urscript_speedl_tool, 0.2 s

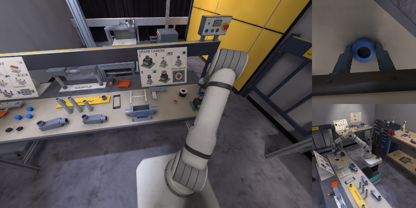R 383 582 642, 0 100 1, 77 0 -64, 40. Base. Head -10 48. Camera 598, 0 74 67, 100 0 0

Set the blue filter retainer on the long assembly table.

speedl(in_tool([0.000, 0.000, 0.000, 0.00, 0.00, 0.00]), a=5)
rq_move(129)
set_base([0.000, 0.000, 0.00])
set_head([0.00, 0.00])
